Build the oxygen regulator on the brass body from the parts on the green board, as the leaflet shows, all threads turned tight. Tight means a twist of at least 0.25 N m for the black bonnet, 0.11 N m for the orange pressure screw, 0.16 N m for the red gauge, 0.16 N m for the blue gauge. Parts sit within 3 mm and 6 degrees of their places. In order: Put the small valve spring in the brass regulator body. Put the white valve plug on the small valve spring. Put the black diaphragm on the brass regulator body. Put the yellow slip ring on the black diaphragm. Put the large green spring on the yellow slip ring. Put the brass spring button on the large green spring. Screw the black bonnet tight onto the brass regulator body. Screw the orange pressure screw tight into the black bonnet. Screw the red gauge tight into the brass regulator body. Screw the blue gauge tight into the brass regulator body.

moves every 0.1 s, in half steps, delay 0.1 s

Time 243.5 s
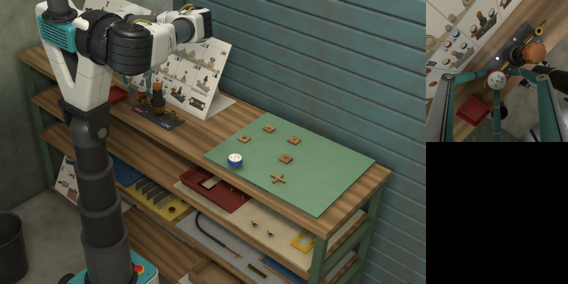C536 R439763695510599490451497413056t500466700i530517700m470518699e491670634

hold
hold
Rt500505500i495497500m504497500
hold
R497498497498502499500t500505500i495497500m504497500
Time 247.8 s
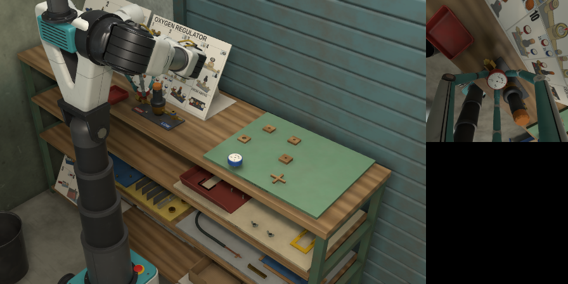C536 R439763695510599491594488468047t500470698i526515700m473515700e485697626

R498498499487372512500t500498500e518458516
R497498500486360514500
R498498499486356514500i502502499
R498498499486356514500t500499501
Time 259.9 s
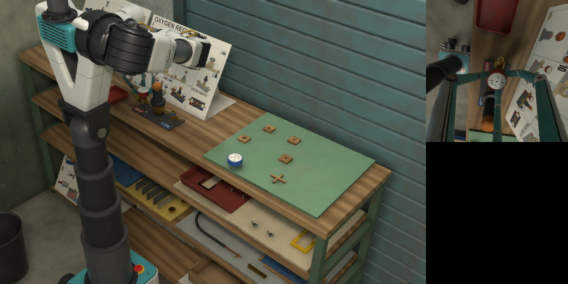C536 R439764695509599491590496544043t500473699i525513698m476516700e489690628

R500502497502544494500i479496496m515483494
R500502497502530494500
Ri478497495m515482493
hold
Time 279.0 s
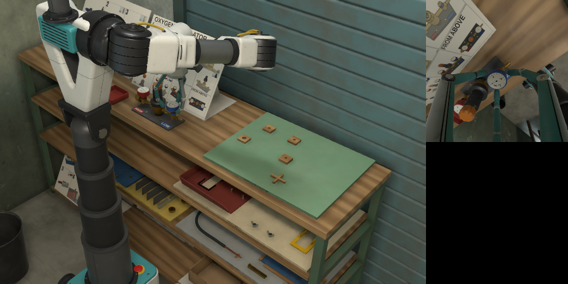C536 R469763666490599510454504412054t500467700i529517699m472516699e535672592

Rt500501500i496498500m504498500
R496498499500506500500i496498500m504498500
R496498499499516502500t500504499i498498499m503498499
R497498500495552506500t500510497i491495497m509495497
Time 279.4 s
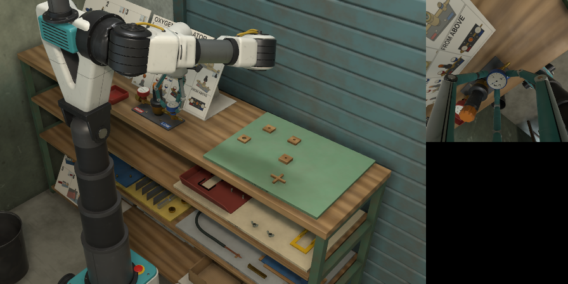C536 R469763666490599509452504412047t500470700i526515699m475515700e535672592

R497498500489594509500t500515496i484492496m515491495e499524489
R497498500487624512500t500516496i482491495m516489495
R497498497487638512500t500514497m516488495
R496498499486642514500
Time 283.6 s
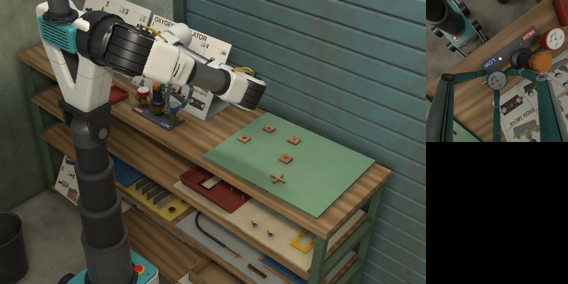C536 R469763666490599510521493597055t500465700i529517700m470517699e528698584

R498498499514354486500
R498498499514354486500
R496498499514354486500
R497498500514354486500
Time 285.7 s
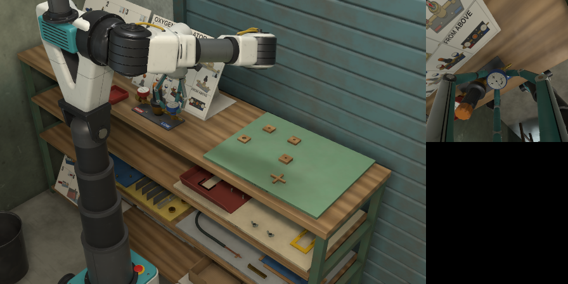C536 R469763666490599510463505407048t500469700i527515700m473515699e535671593

R496498499498506499500t500501500m504498500
R496498499497516500500t500504499i494496499m505497499
R496498499493554505500t500509497i487492496m511493496
R497498500489596509500t500515495i481490494m516490494
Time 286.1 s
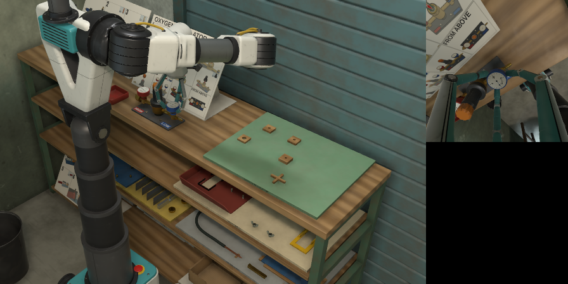C536 R469763666490599510460505409046t500471700i526515700m475515700e535671593

R498498499487626512500t500515496i480491494m516490495e499534483
R497498500486640514500
R497498497486646514500t500513497m516489495
R496498499486648514500
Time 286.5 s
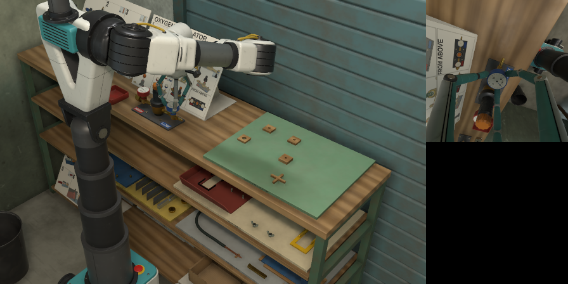C536 R469763666490599509415496448043t500472698i525514699m476515699e535676591

R496498499486648514500
R496498499484648515500e490542484
R496500499484646515500
R494500500484646515500m517487494
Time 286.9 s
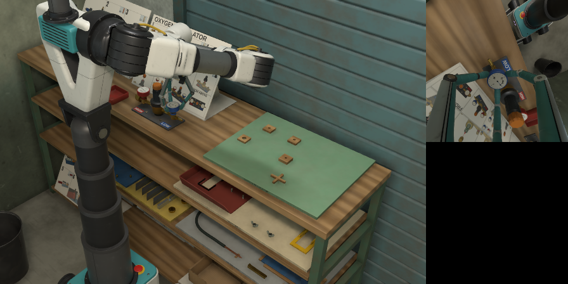C536 R469763666491599510402489519043t500473698i525514699m476515700e533684588

R494500500486648517500
R494500500487648515500
R496500502487648515500
R496500502486648514500e481548482
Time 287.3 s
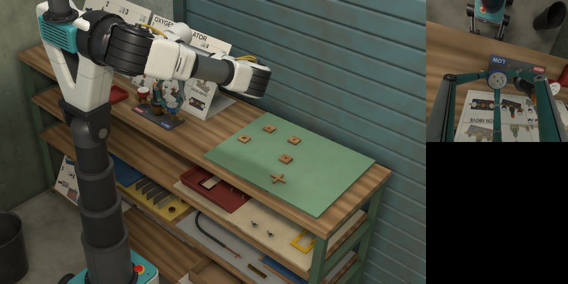C536 R469763666490599509460488591043t500473698i524514699m476514699e530691586

R497502500484648515500
R497502500487648515500
R496502499487648515500i481493494m515488495
R496500499487648515500e470554480
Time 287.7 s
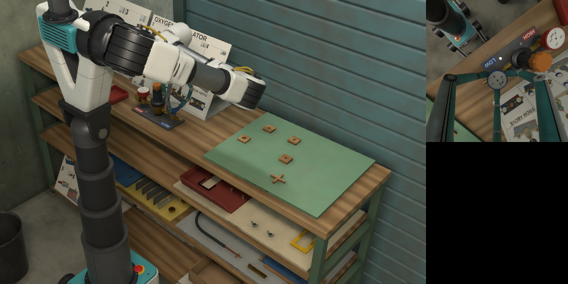C536 R469763666491599509542496591043t500472699i525513699m477514698e526700584

R494500500486646517500
R497500500486646517500
R496502499484648515500
R496502499486640514500e458552485
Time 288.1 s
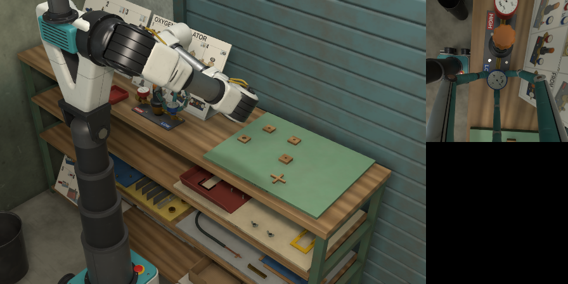C536 R469763666490599509595507530043t500472699i524514699m476513697e521709582

R496502499489602509500
Rm516490497
hold
hold
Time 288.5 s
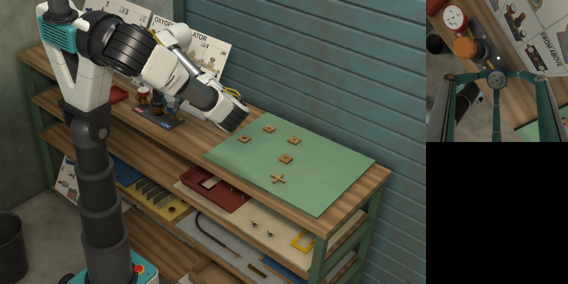C536 R469763666490599509594512468043t500472699i524515698m475513698e515715581

R496502499502502501500i483491496m517491496
hold
hold
hold
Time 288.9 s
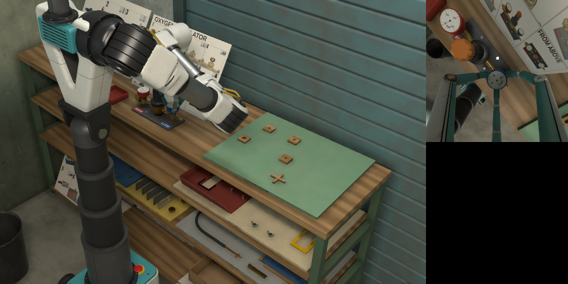C536 R469763666491599509593512464043t500472699i524514699m475513698e515716581

Rt500507499i491495498m508495499
R497502500500496500500t500499500i499500500m500500501
R497502500500490500500i501500500m499500500
R497502500503476500500t500499500i501501500m499501500
R497500500507440495500t500498500i501501500m499501500
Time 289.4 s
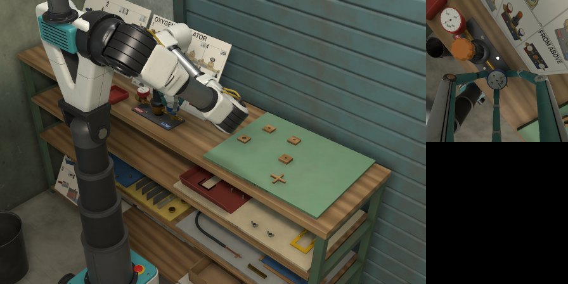C536 R469763666490599509594512467047t500470699i526515699m474514699e515716581

R497498500511402491500t500497500i502501500m498501500
R497498500513376488500m498501500
R497498500513364488500m499501500e546444508
R498498499513360488500t500499500i502501500m499501500
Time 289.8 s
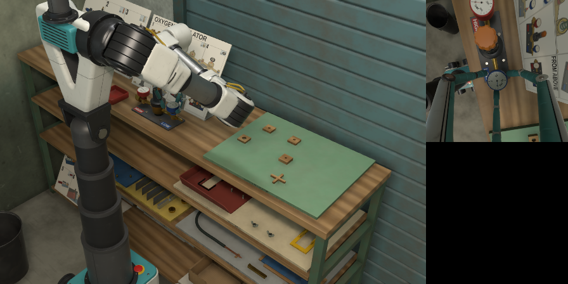C536 R469764666490599509598508520052t500467699i528517699m471515699e519711581

R498498499513358488500t500499500m499502500
R496498499513358488500t500499500
R496498499514358486500i501500501m499501501e533446510
R497498500516358487500
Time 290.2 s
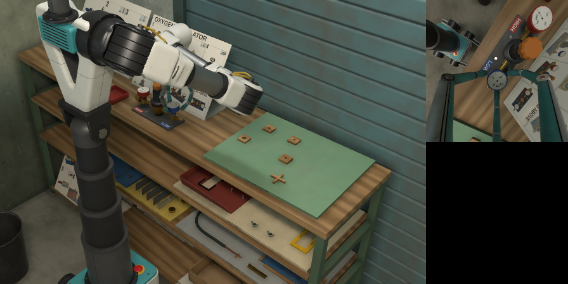C536 R469764666490599509553497585055t500466699i529517699m471517699e525702583

R498498499513358488500
R498498499513358488500
R498498499513358488500
R497498500514358486500e522448511
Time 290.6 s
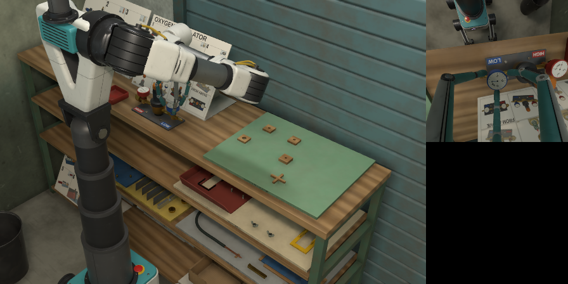C536 R469764666490599509475488596056t500466699i530517700m470517700e530694585

R497498500514358486500
R497498500514358486500
R497498500514358486500
R497498500514358486500
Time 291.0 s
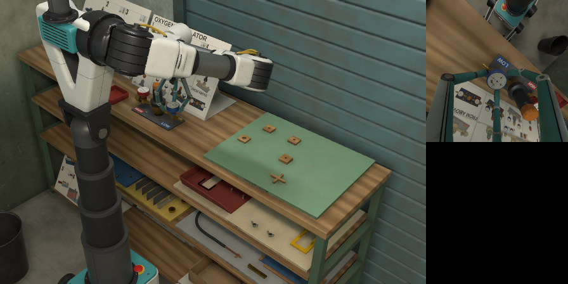C536 R469764666490599510413487547056t500466699i530517700m470517700e533686588

R497498500514358486500
R498498499514358486500
R497498500513358488500
R497498500514358486500e510450513
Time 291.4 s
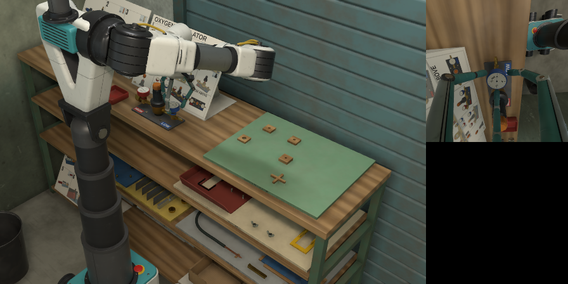C536 R469764666490599510405494468056t500466699i530517700m470517700e534679590

R497498500514358486500
R498498499514358486500
R498498499513366488500
R497498500511402491500
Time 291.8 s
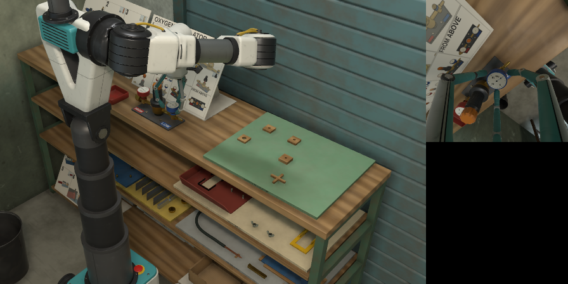C536 R469764666490599509458504410056t500466699i530517700m470517700e535671593

hold
R496498499
hold
hold
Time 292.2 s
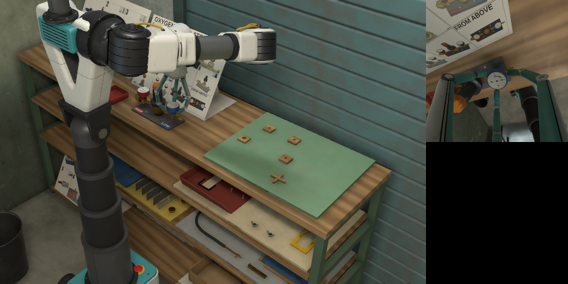C536 R469764666490599510489509401056t500466699i530517700m470517700e535668594

hold
Rt500504501i495497500m505498500
hold
Rt500505500i495497500m505497500
R497498500500502500500t500506500i499499500m505497500
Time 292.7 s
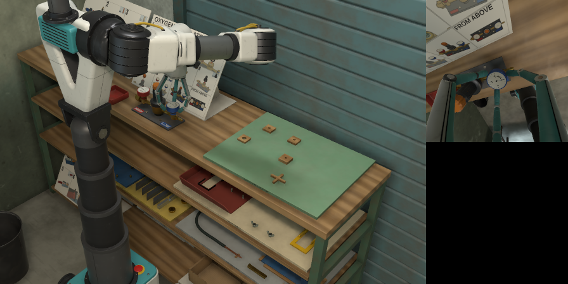C536 R469764666490599510489509401048t500469700i527515700m474515700e536668594

R497498500499506502500t500501500m505497500
R497498500497516500500t500505498i492495498m506496498
R497498500493552505500t500511497i485491496m512492496
R497498500491592508500t500516496i479489494m518489494
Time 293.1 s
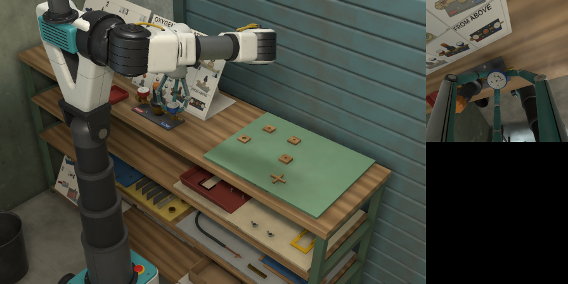C536 R469764666490599509486508401046t500470700i526515700m476514700e536668594

R497498500488622511500t500515496i480490494
R496498499487634512500
R496498499486640514500m517488494e497538482
R496498499486642514500t500513497
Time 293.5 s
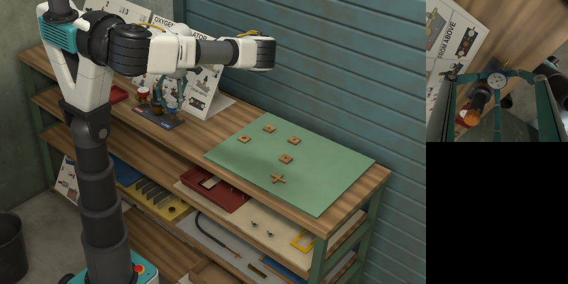C536 R469764666490599510433501425043t500473699i525514700m476515700e535674592

R496498499486642514500
R496498499486640514500
R496498499486640514500
R496500499486642517500i480491494
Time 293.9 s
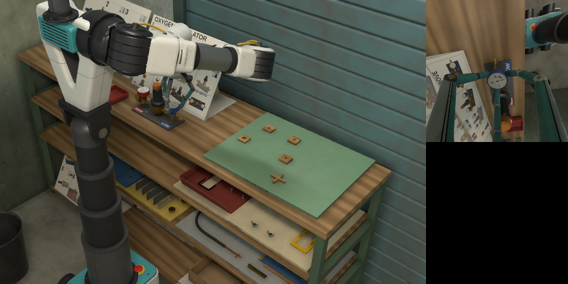C536 R469764666491599510400491496043t500473699i525514700m476515700e534680590

R496500499486642517500e490544481
R496500499487642515500
R494500500487642515500
R494500500487642515500
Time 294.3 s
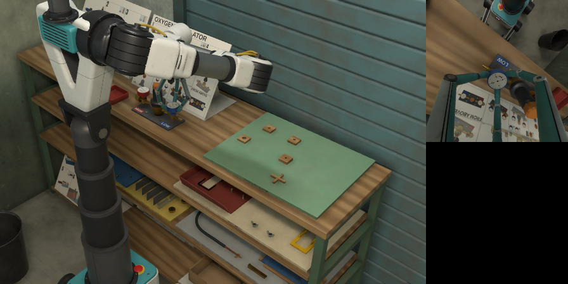C536 R469764666491599509430487570043t500473698i525514700m476515700e532688587

R496500502487642515500
R496500502487640515500e481546482
R496500502487640515500t500512498i480492494m517487494
R496500502487642515500
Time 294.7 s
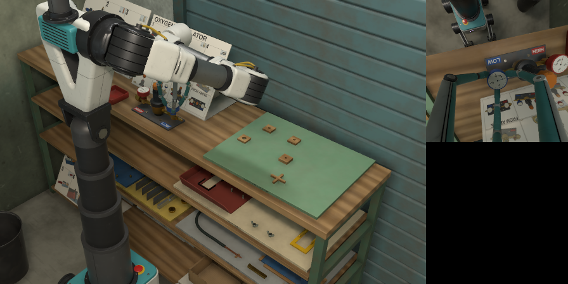C536 R469764666491599509503491600043t500472699i525514700m476515699e528696585

R496502499487642515500
R496502499486638514500e473548482
R496502499488624514500
R496502499491606511500
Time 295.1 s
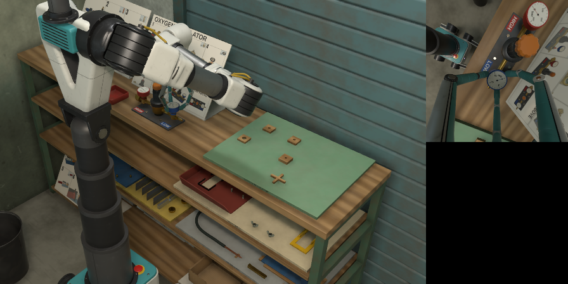C536 R469764666490599509574501568043t500472699i524514700m476514698e524704583

R496502499492584509500
R494500500494568508500t500514496i479495493m515487496
R496502502495554506500
R496502502496544505500i477497493m513483496
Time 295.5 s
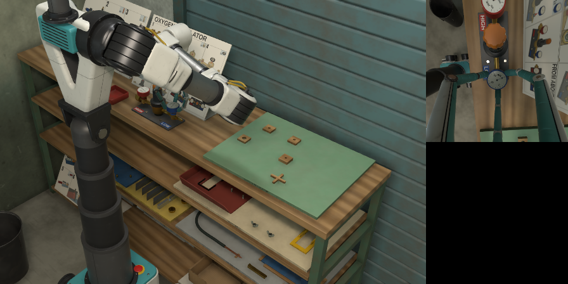C536 R469763666490599509597507525043t500472699i526512700m478516698e520709582

R497502500497528503500
R497502500500516503500t500513497i476499494m512482496
hold
Ri475500494m511480496
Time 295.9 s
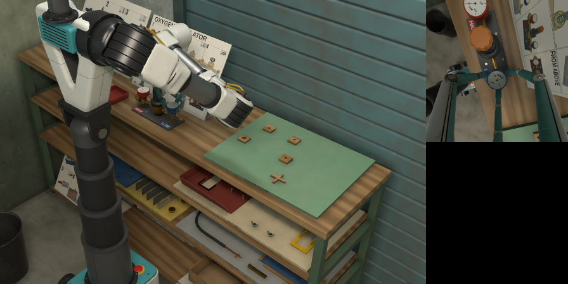C536 R469763666491599509600509502043t500472699i526511699m478517698e518712581

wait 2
Rt500507499i489498498m506491499
Rt500501500i501499500m501500500
Rt500499500i501500500m499500500
Rt500499500i501500500m499500500
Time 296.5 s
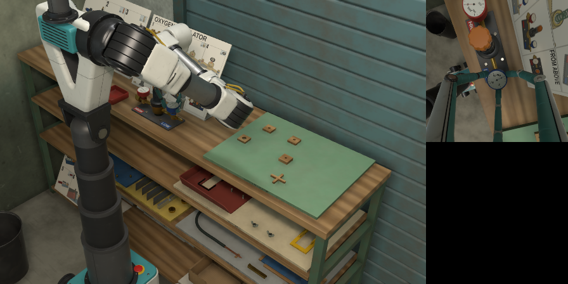C536 R469763666490599510600510501044t500471700i524515699m478517698e518712581

Rt500498500i501501500m498500500
Rt500497500i502501500m498500500
Rt500496500i503502500m497501500
Rt500498500i502501500
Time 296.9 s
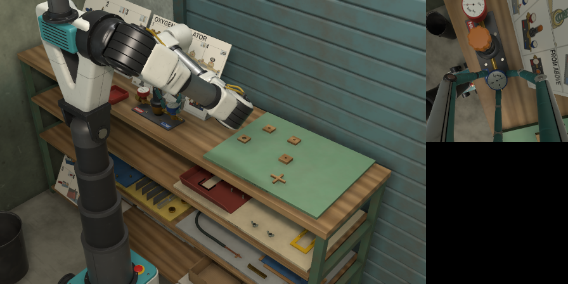C536 R469764666490599510599510500049t500469700i527516700m475519698e518712581

Rt500499500m499500500
Ri501500500m499499501
Rt500499500m498498501
Rm498499501
Ri500501500m498499500
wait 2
R497478500t500495500i505503500m495503500
R496456499498500499500t500493500i507503500m494504500e512480513
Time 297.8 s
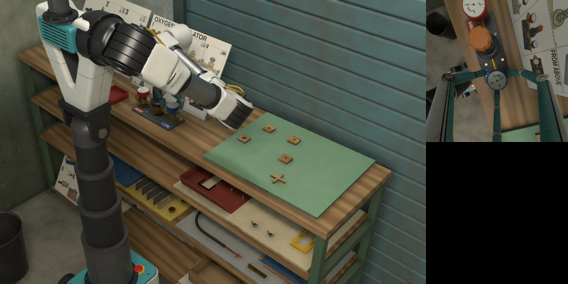C536 R469764666490599510599510500055t500466700i529517700m470517699e518712580

R494424498497500497500e527454530
R488400492494500495500e545416549
R477390475492500491500e557384556
R462390455489500488500e559364558
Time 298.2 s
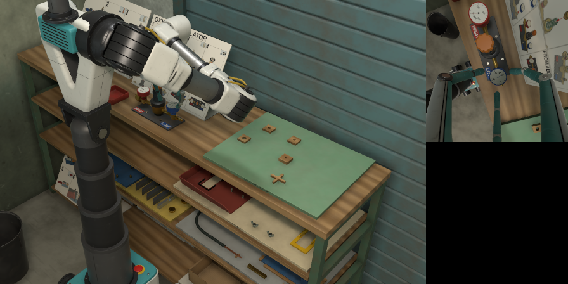C536 R469754666491599509600509500069t500459700i536520699m465521699e521706585

R451406435489500488500e552360550
R447426423488500490500e536382541
R452450430488500492500e519420530
R462466446491500495500e510444522
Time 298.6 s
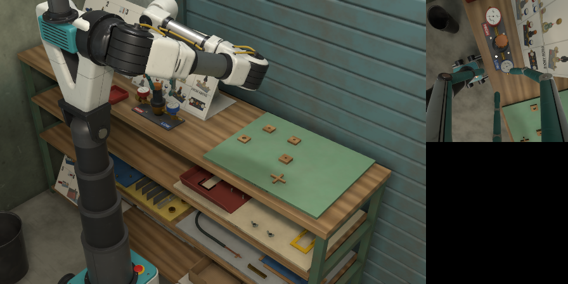C536 R462738657498600504600502500069t500459700i536520699m465521699e530684594

R476480469e507466511
hold
R494496495
hold
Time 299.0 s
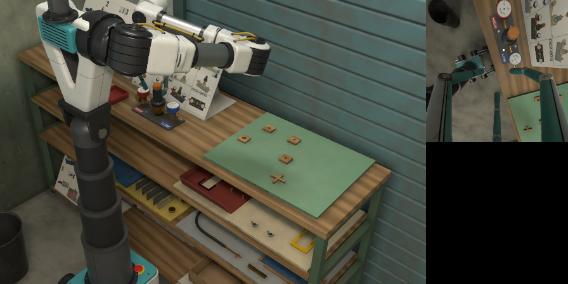C536 R458734650500600500600500500069t500459700i536520699m465521699e531677597

hold
hold
hold
hold
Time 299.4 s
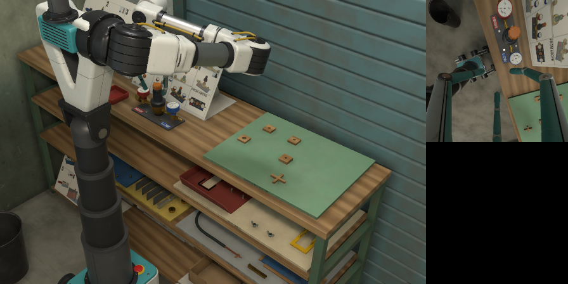C536 R458734650500600500600500500069t500459700i536520699m465521699e531677597

hold
hold
hold
hold
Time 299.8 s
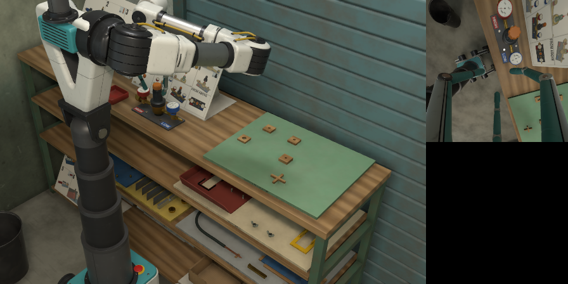C536 R458734650500600500600500500069t500459700i536520699m465521699e531677597

done
